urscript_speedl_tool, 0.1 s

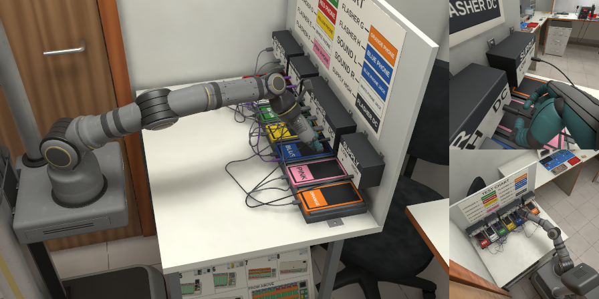R 249 838 1010, 57 75 33, 20 26 -94, 10, tips 14 24 91, 14 55 92, 6 37 62. Base. Camera 1760, -1 65 76, 100 1 0

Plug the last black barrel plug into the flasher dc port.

speedl(in_tool([0.017, -0.016, -0.034, 0.00, 0.00, 0.00]), a=5)
rq_move(223)
set_thumb([0.000, 0.000, 0.000])
set_index([0.000, 0.000, 0.000])
set_middle([0.000, 0.000, 0.000])
set_base([0.000, 0.000, 0.00])
